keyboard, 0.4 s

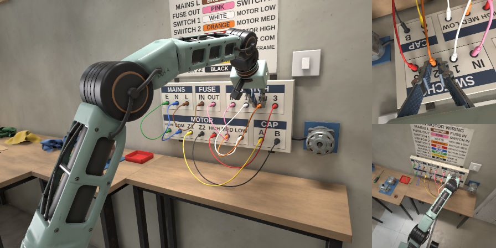R 241 131 804, 38 64 66, -87 0 49, 17. Base. Camera 412, -1 23 97, 100 6 0

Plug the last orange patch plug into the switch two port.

> a16 f14 s25
